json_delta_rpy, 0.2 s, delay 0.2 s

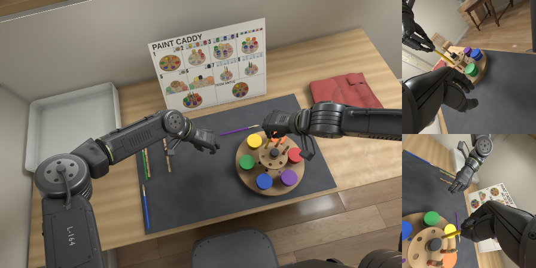R 439 -196 218, 7 -4 -100, 64 76 1, 0, tips 13 29 105, 20 40 105, 5 42 106, -8 35 51, -18 34 46. L 473 0 126, -1 -1 -100, 34 94 -1, 20, tips 12 -23 105, 20 -55 106, 5 -56 105, -8 -34 55, -18 -33 50. Base. Camera 195 10 894, 40 0 -91, -22 -97 -9

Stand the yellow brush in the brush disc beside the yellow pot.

{"right": {"position": {"x": -0.5, "y": -0.1, "z": -16.1}}, "left": {"grip": 0.25}}
